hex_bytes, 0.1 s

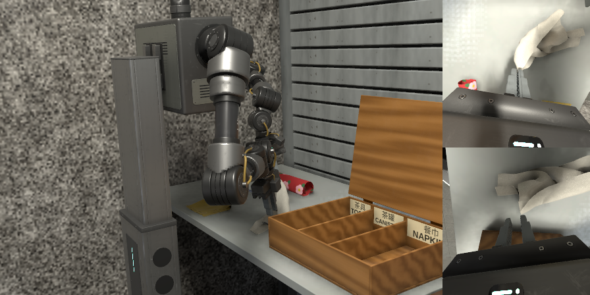R 133 549 1589, 17 96 21, 52 -27 81, 19. L 167 491 1780, 23 97 -3, -91 21 -36, 2. Base. Camera 639, -1 21 98, 100 6 0

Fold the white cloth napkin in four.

80880681D7E87AB88BD35800800800800800800FFF800800800
